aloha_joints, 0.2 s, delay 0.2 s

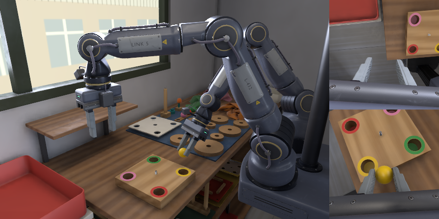R joints -42 50 -2 109 44 5 107, 390 168 99, 21 53 -82, 93 -37 0, 35. L joints 7 23 -36 62 -2 86 131, 432 520 309, 0 0 -100, -18 -98 0, 50. Torso joints 497. Base. Camera -85 923 591, 57 -75 -34, -80 -60 0
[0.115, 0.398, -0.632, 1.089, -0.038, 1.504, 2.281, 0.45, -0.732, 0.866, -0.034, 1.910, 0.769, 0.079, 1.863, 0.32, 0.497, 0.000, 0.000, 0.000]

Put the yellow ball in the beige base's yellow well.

[0.114, 0.398, -0.632, 1.089, -0.039, 1.505, 2.282, 0.45, -0.757, 1.011, 0.076, 1.866, 0.790, -0.056, 1.870, 0.23, 0.497, 0.000, 0.000, 0.000]
